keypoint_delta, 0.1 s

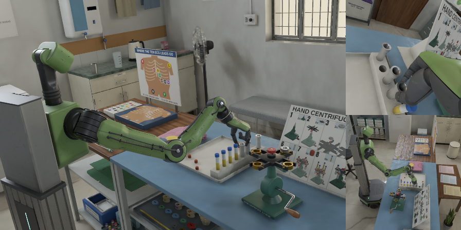R 245 687 1463, 0 100 0, 100 0 -10, 12, tips 15 28 124, 15 66 125, 6 44 66, -10 41 58. Base. Camera 791, -3 33 94, 100 10 0

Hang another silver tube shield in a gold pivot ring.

R500475501512501498488501501t501510497i501490497m500500497r500501499 B500500500
